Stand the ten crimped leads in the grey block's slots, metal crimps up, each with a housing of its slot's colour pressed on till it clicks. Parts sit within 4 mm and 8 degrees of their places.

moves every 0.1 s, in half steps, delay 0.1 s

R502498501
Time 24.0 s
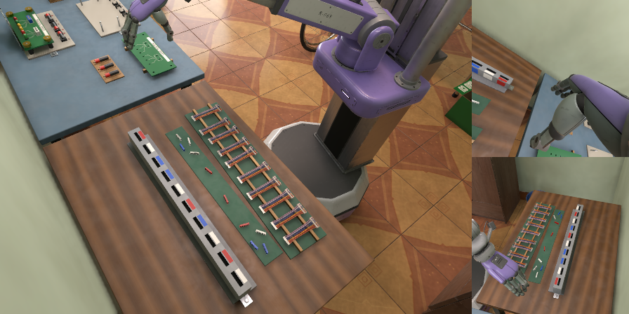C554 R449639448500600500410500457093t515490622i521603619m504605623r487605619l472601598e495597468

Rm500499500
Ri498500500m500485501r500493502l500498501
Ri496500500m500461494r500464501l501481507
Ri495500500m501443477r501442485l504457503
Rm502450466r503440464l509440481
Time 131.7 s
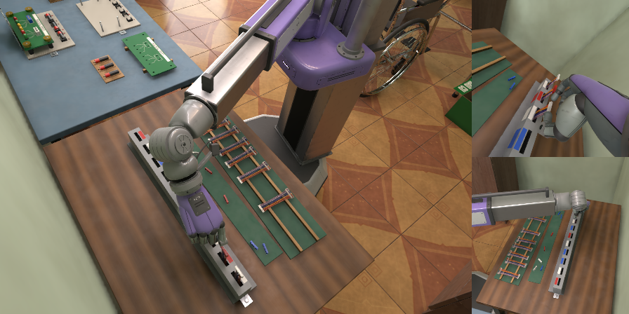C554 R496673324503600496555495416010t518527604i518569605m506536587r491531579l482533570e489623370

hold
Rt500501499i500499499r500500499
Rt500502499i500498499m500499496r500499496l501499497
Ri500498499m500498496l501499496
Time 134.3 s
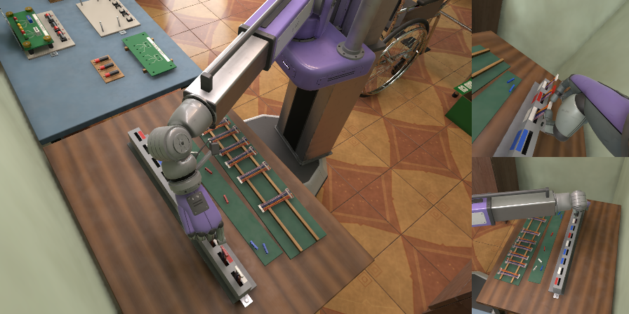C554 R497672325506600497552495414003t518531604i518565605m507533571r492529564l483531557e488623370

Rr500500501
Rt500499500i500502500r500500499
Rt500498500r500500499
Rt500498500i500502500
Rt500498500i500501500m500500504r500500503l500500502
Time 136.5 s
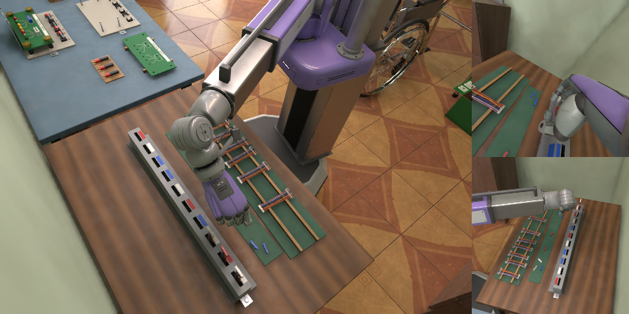C554 R512672336516598505552496415006t518529604i518565605m506536586r491531578l482532570e499625379

R575540559511498487500
R566542554511498487500
R558540547511498487500i500499500
R547540537510498489500
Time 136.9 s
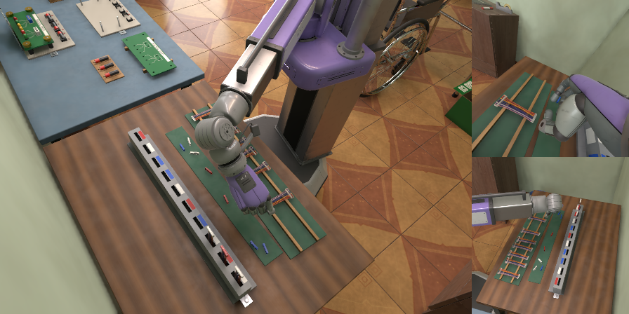C554 R528681349526596514553498415005t518531604i518566605m506536587r492531578l482532570e508632387

R539538530510498489500
R526534523508500490500
R516530516508500490500
R508522509507500492500
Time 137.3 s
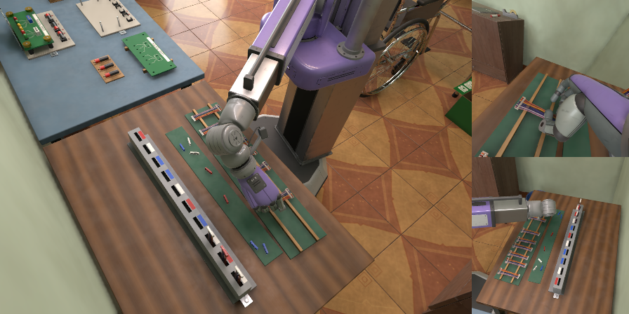C554 R537688355532592520553500415005t518531604i518565605m506536587r492531579l482532570e513640390

R503510503
hold
hold
hold
hold
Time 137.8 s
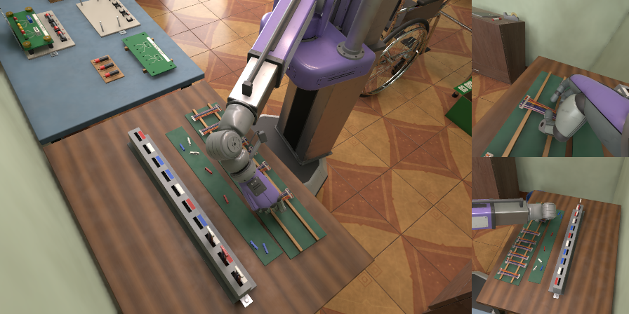C554 R538691356536591523553500415005t518531604i518565605m506536587r492531579l482532570e512643389

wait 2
R499512502
R499524502498502499500
R499526502
R499518502
R501512503
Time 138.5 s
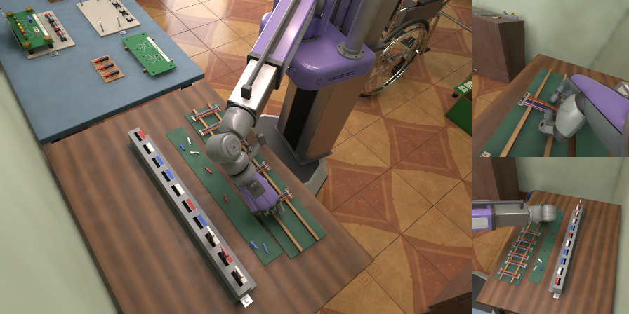C554 R538695356536591522553500415005t518531604i518565605m506536587r492531579l482532570e512646390

R501508503
hold
hold
Rt500501500i500499500
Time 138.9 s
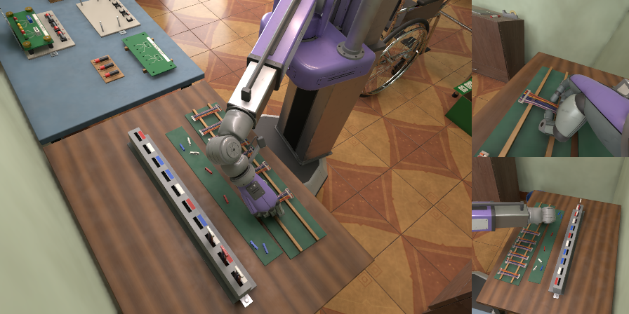C554 R538697356536591522553500415005t518531604i518565605m506536587r492531579l482532570e512648390

Rt500505500i501495499
hold
Ri501495499
R499498502t500500499i500499500m500499499r500500498l501500499
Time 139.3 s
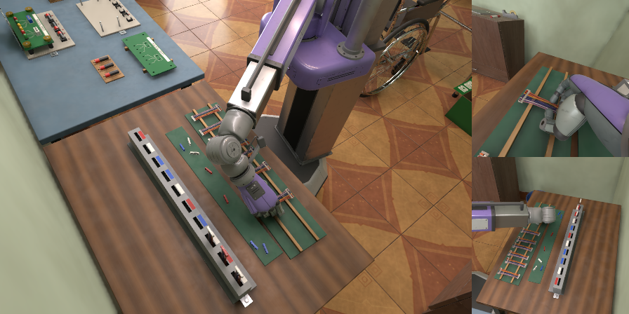C554 R538697356536591522553500415001t518533604i519562604m506536587r492531579l482532570e512648390

Rm500499497r500499497l501500498
Rt500501499i500499500m500499496r500499496l501500497
Rr500499496
Rm500499498
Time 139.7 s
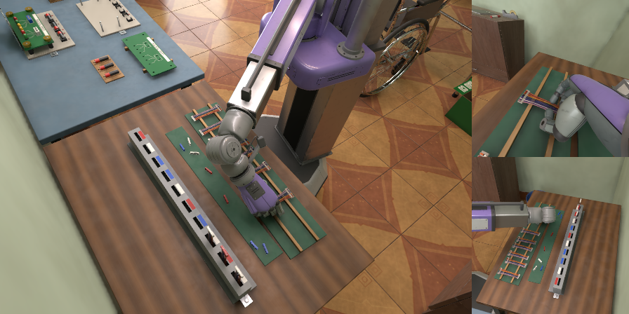C554 R538697356536591522553500415000t518533604i519561604m506535583r492530576l482532568e512648390

Rl501500499
Ri500498499m500499499r500500498
Rt500501499
R499494502
R499482502
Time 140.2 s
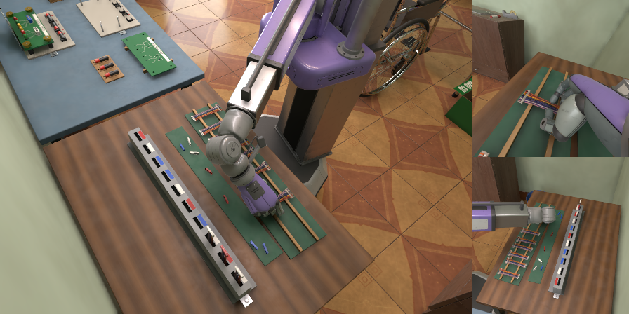C554 R538697356536591522553500415000t518533604i519561604m507534582r492530574l482532566e512648390

R497466501497500508500
R496450501490498518500
R492442499485498527500
R486438497479496531500
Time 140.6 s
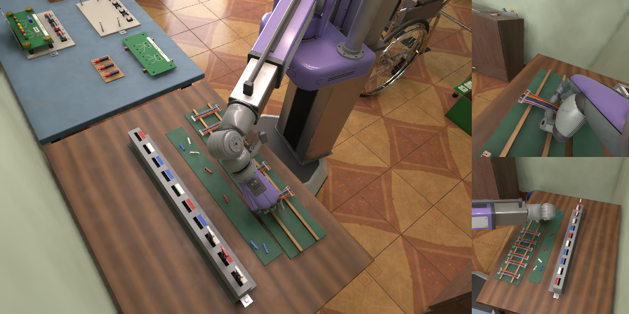C554 R537691356531593520553500415000t518533604i519561604m507534582r492530573l482532566e514642391

R478440497478496533500
R472444495478496535500
R467450491478496535500
R463454490478496535500
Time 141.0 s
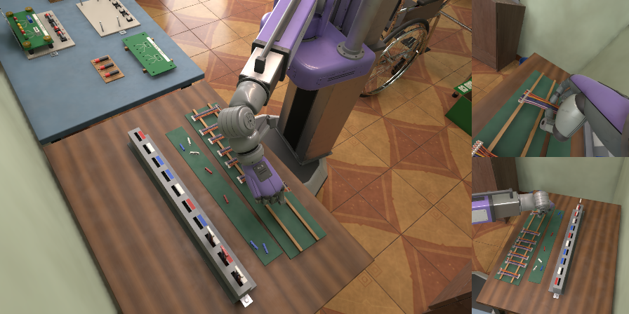C554 R533680355510599507555500416000t518533604i519561604m507534582r492530573l482532566e518629396

R460458489476496534500
R456462487476496534500
R452466486476496534500
R448472485478496535500
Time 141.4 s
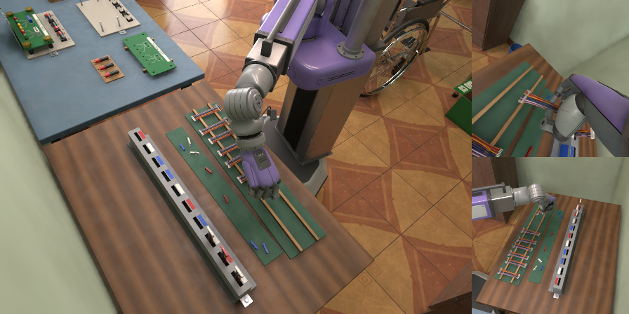C554 R524672352488599492557500418000t518533604i519561604m507534582r492530573l482532566e521622400

R446476484476496534500
R445480482475496536500
R445484482476496534500
R446488480476496534500
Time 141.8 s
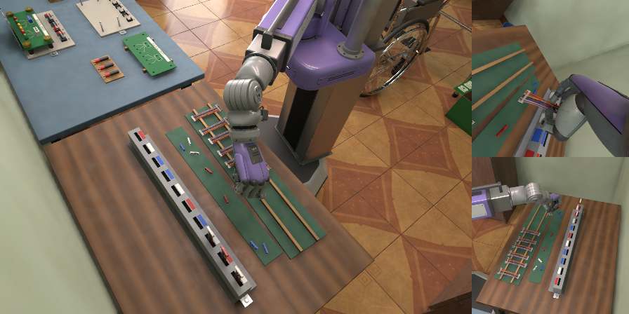C554 R515668348469593478559501419000t518533604i519561604m507534582r492530573l482532566e520620403

R446492480474496533500
R448498480474496533500
R448502478474496533500
R449506477474496533500
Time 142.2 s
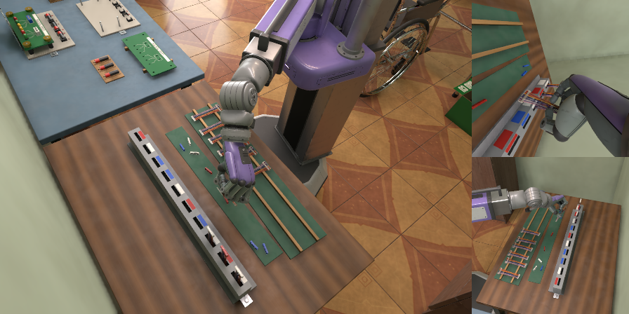C554 R502665343448577461561501421000t518533604i519561604m507534582r492530573l482532566e519624405

R453508478473496531500
R456512479475498532500
R462514481476498528500
R472512484482498523500
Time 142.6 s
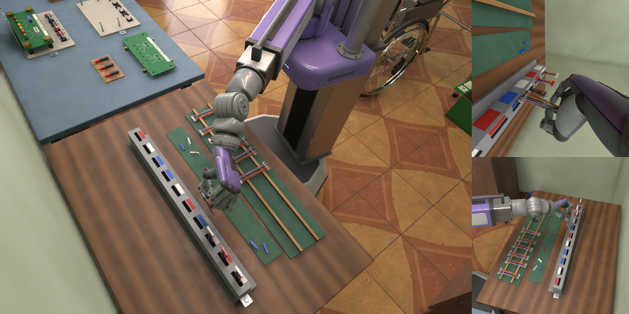C554 R492667337435556449563501422000t518533604i519561604m507534582r492530573l482532566e516632406

R482508492487498515500
R491504497493500508500
hold
hold
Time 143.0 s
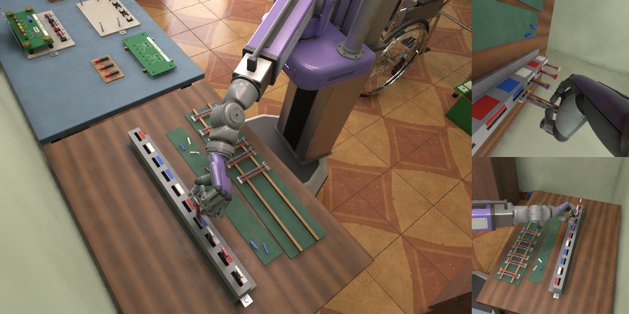C554 R488668335430544443563501423000t518533604i519561604m507534582r492530573l482532566e515639406

hold
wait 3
R501502504502500501500
R499506504504502499500
R499512504504502499500
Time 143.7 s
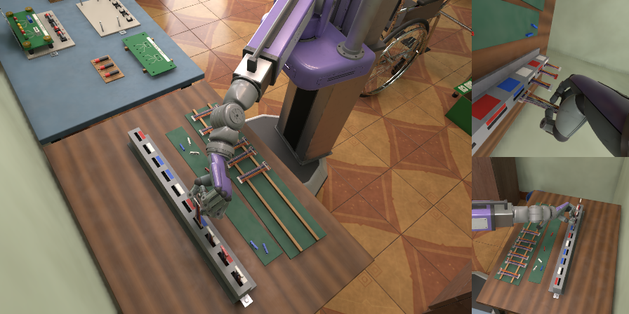C554 R488668335430543444563501422000t518533604i519561604m507534582r492530573l482532566e515639406

R499512502
R501512503
R501508503
hold
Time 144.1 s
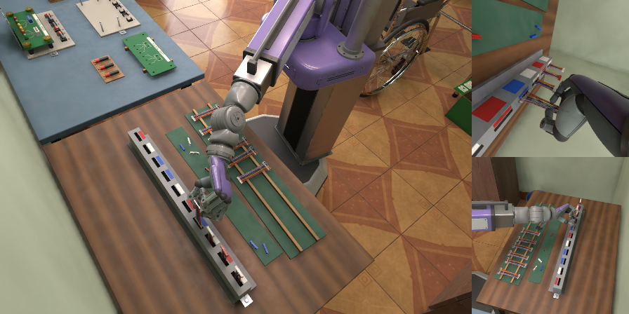C554 R488671335429545445563503422000t518533604i519561604m507534582r492530573l482532566e515640406

hold
hold
R499508502
R499520502
R499532502
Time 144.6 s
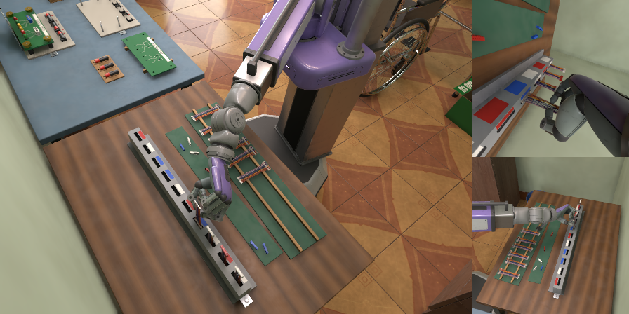C554 R488673335430545445563503422000t518533604i519561604m507534582r492530573l482532566e515641406

R501536503499500502500
R501534504
R501526504499500502500
R501518504497500501500
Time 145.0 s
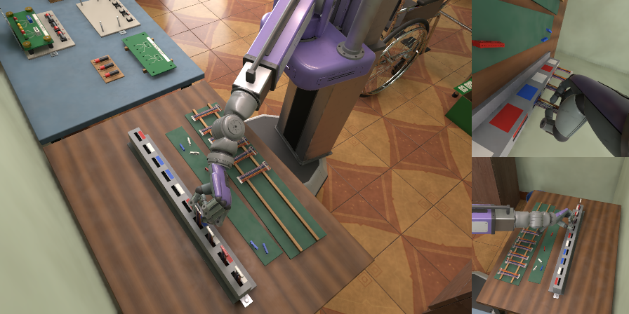C554 R488679335429544445562503422000t518533604i519561604m507534582r492530573l482532566e515647405

R501512503i500499499
Ri500499500r500500499
Rt500499500i500501500r500500501
Rr499500500
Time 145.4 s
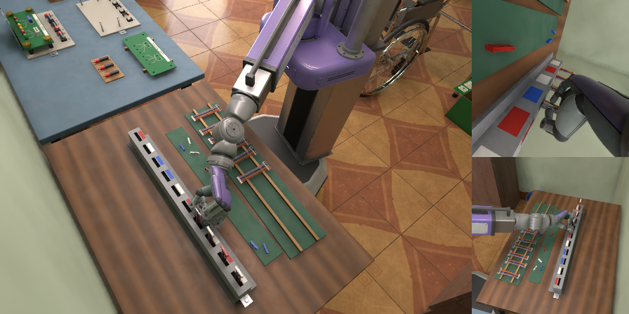C554 R488682335429543444563503422000t518533604i518562605m507534582r492530574l483532566e515650406

Rt500498500i500501500r500500499
Rt500496500i499504501m500501502r500500501l500500502
Rt500494501i499506501m500501503r500501502
Rt500496500m500501503r500501503l500500504
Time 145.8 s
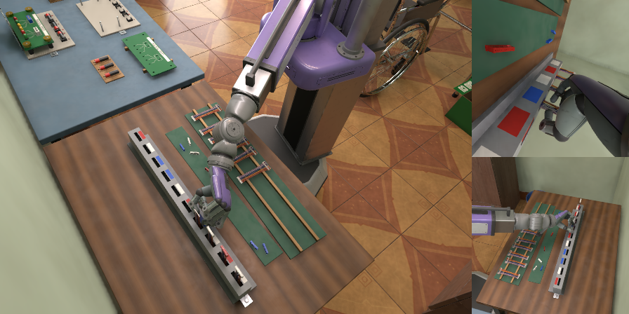C554 R488682335429543444562503422003t518531604i518563605m507534582r492530574l482532566e515650406

Rm500501503l500501502
Rl500501502
Rl500501502
Rr499500501
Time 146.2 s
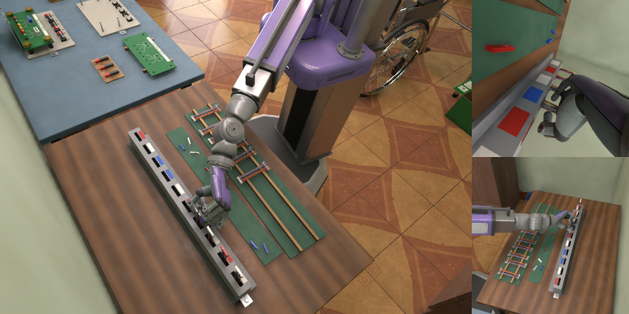C554 R488682335429543444562503422010t518527604i518568605m507536586r492531577l482532569e515650406

hold
hold
R510496508
R520492515i500501500r500500499
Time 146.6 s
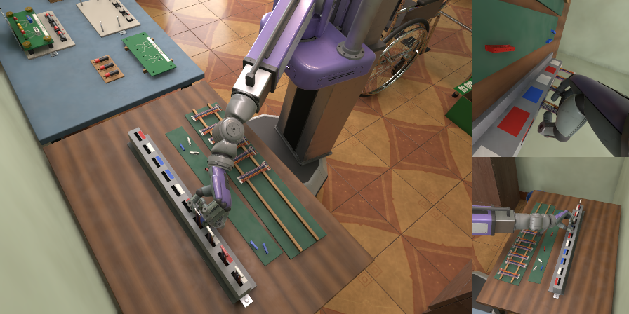C554 R488682335429543444562503422010t518527604i518568605m507536586r491531579l482532570e515650406

R530488518506500494500
R534486518511500487500
R539488511518500479500
R542492506522500473500
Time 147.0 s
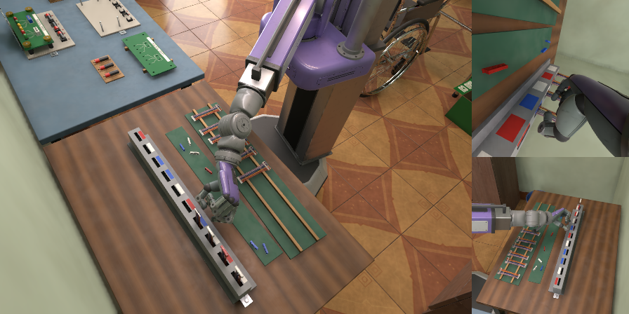C554 R494680338431549446563503422010t518527604i518569606m507536586r491532578l482532570e519647408

R545496498525500468500
R547498492524500466500
R549502485523500468500
R548506482523500468500
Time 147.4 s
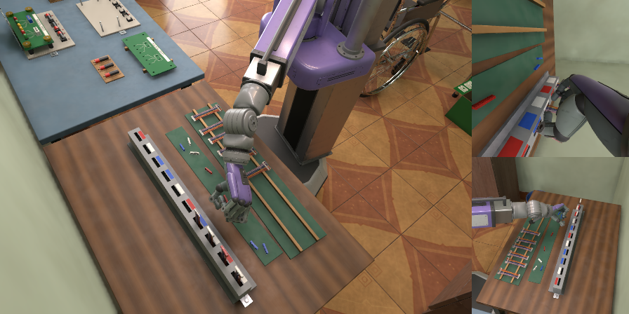C554 R503680338443570456563502423010t518527604i518569606m507536586r491532578l482532570e521639404

R547508478523500468500
R547510478524500466500
R544512475522500467500
R541514473522500467500
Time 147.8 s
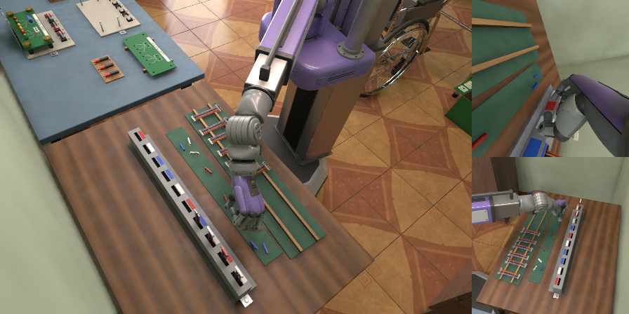C554 R513683334460586469563501423010t518527604i518569606m507536586r491532578l482532570e522635394

R536518474522500467500
R534520475522502465500
R528522480522502465500
R521522482522502465500
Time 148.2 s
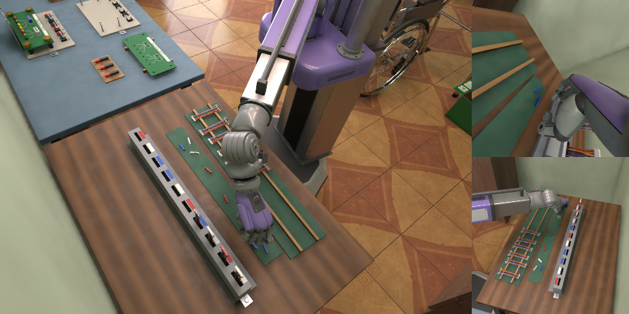C554 R520687330477595480563499422010t518527604i518569606m507536586r491532578l482532570e519635383

R513522487520502466500
R505520491518502470500
R501512496511500480500
R500504500505500491500
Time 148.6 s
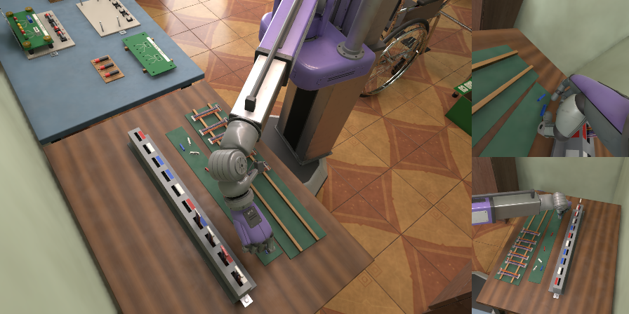C554 R524692327500600496561496421010t518527604i518569606m507536586r491532578l482532570e513639373

hold
hold
hold
hold
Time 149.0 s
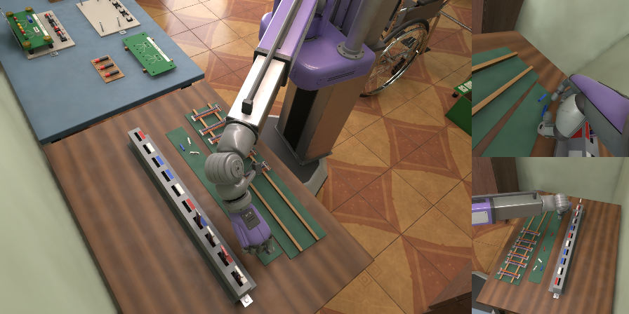C554 R524692327502600497561496421010t518527604i518569606m507536586r491532578l482532570e512640372

hold
hold
hold
hold
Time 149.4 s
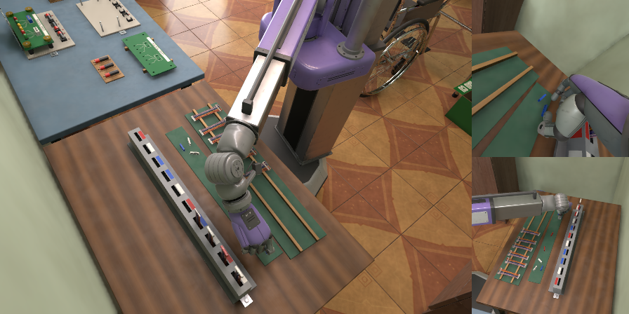C554 R524692327502600497561496421010t518527604i518569606m507536586r491532578l482532570e512640372

R500510500500504500500
R500520500500508500500
R500526500
R500520500
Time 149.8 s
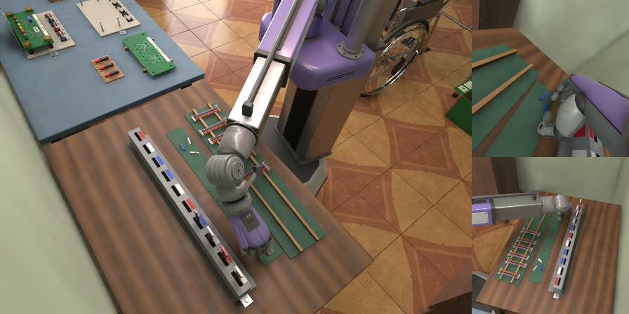C554 R524695327502600497559496419010t518527604i518569606m507536586r491532578l482532570e512642372

R500512500
R501506503
hold
R499500502
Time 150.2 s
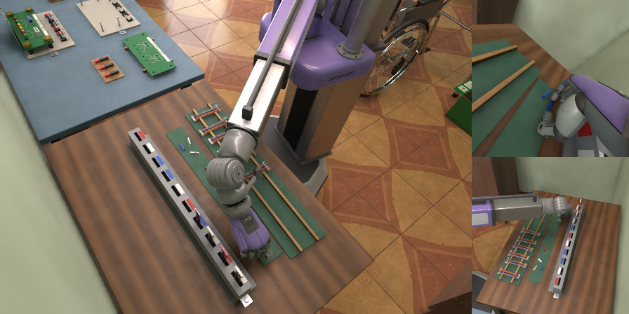C554 R524698326502600497558496419010t518527604i518569606m507536586r491532578l482532570e512645372

Rt500502500i500498500
Rt500505500i501495499
Rt500501500i500499500
Rt500502499i500497499m500500498r500499497l501500498
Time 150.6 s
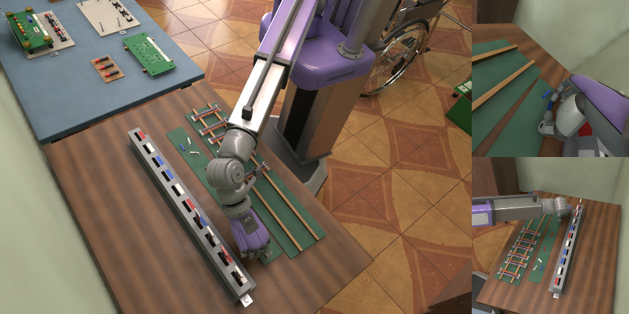C554 R524698326502600497558496419007t518529604i518567605m507536586r491532578l482532570e512645372

Rt500502499m500498496r500499496l501499496
Ri500497499m500498496r500499496l502499496
R501496503t500503499m500498496r500499496l502499496
Ri500497499m500498496r500499496l501499496
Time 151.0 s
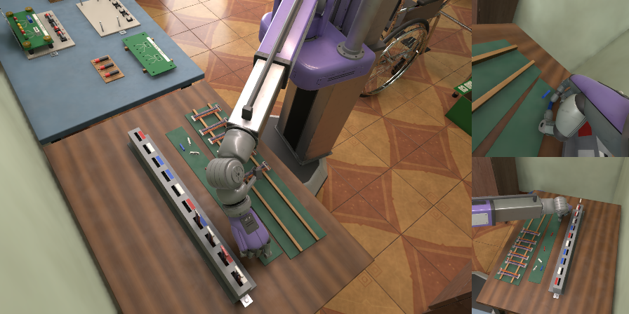C554 R524698326502600497558496419004t518530604i518565605m507534582r491531575l483531566e512645372

Rt500503499m500499496r500499496
R499498502m500499497r500499496l501500498
Rt500503499m500500497r500499496
hold
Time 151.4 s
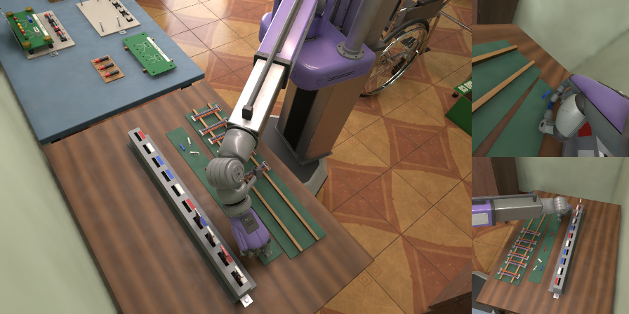C554 R524698326502600497558496419003t517531604i518565605m507533578r491529571l483531562e512645372

Ri501496499r500500497
R499494502t501506497i501493497m500500499
R499490502t501509496i502491495m500500497r500500497l501500499
R499478504m500500496r500500496l500500498
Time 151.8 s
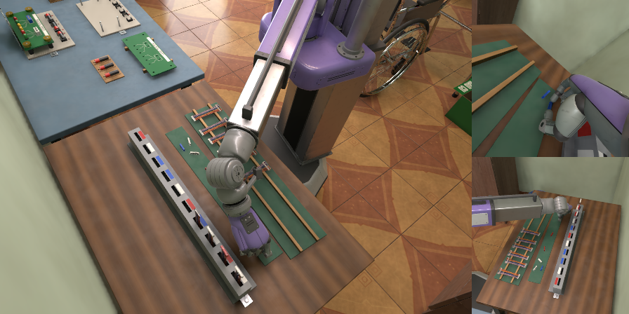C554 R524697326502600497558496419003t518531604i518565605m507533576r492529569l483531561e512644372

R497462503497500501500t501510496i502490495m500500496l500500497
R489440507494502506500m500500497r500500496
R480424515491502509500r500500496
R463416523487504515500
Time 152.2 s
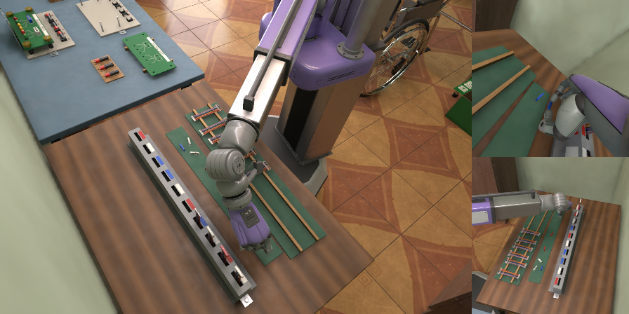C554 R522689327500600494558495419003t518531604i518565605m507533571r492529566l483531558e512639373

R446412530484504516500
R430418533484504518500
R418428536485504518500t500509496i501491496m500500499l501500500
R417446533485504518500
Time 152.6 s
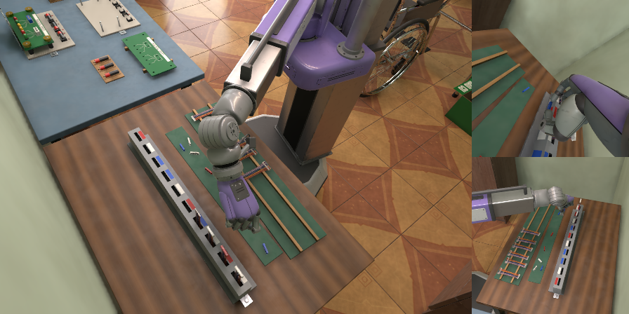C554 R513675331491599486557493418003t518531604i518565605m507533571r492529565l483531557e509626383

R421460528486504516500
R430476521486504516500
R438486515488502517500
R453498508489502515500i502492496
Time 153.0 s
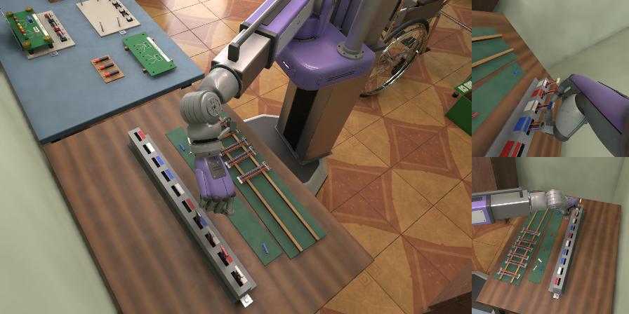C554 R496667337478595476555492417003t518531604i518565605m507533570r492529564l483531557e501620391

R464504501489502513500
R480506497493502508500t501508496
Ri501492496
hold
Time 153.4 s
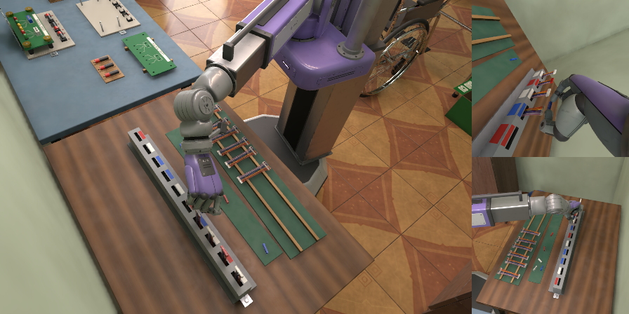C554 R489667336471591471555491417003t518531604i519565605m507533570r492529564l483531557e498622394

hold
hold
hold
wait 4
R501500503494498511500
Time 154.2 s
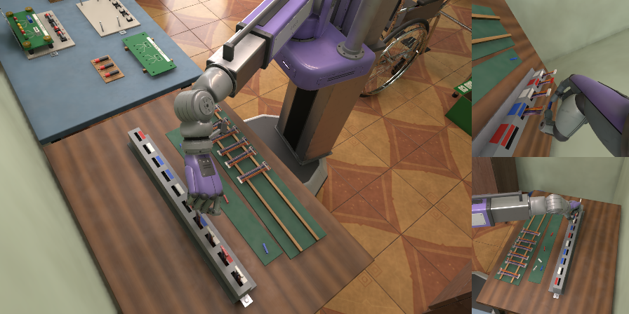C554 R490667336471591471555491417003t518531604i518565605m507533570r492529564l483531557e499622394

R501504503491496520500
R503508505487494525500
R501510504487494527500
R501512504482496530500
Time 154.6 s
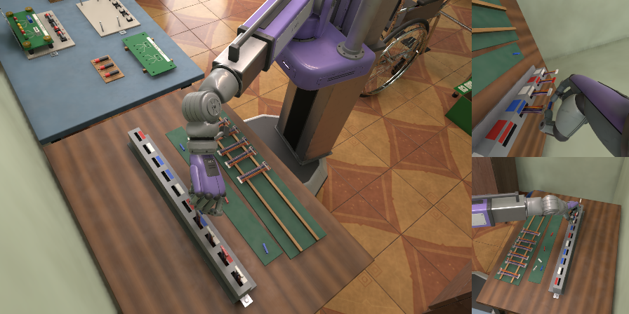C554 R489669336461585465558493419003t518531604i518565605m507533570r492529564l483531557e502624396

R501512503480498529500
R501510503485500520500
R499504502
R496502501
